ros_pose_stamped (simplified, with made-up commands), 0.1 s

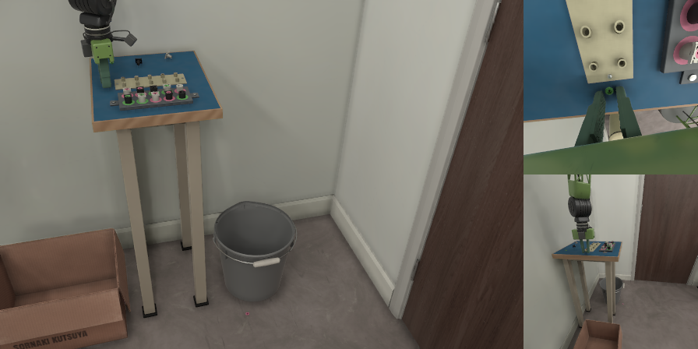R 851 91 799, 0 0 -100, -61 -79 0, 20. Camera -46 -848 1401, 73 37 -58, 47 -88 4
pose: {position: {x: 0.8513, y: 0.0908, z: 0.7993}, orientation: {x: 0.946, y: -0.323, z: -0.002, w: 0.001}}
gripper: {position: 0.0197}

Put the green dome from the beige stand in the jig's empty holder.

pose: {position: {x: 0.8513, y: 0.0908, z: 0.8043}, orientation: {x: 0.946, y: -0.324, z: -0.002, w: 0.001}}
